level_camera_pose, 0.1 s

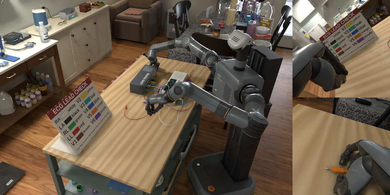R 45 1130 2070, -29 95 12, 64 10 76, 11, tips 17 27 108, 26 65 109, 6 44 75, -13 40 66. L 33 837 1084, -18 98 6, 94 19 -29, 0, tips 15 -40 121, 24 -49 125, 6 -51 125, -13 -51 121. Base. Camera 1129, 0 57 82, 100 0 0
R511782767471595512564510576011t500500500i500500500m500500500r500500500 L508709521482598506594519471000t500500500i500500500m500500500r500500500 B500500500

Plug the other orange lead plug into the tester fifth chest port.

R511783767471595512564510576004t500505500i500495500m500501500 Lt501499500i500498500m500501500
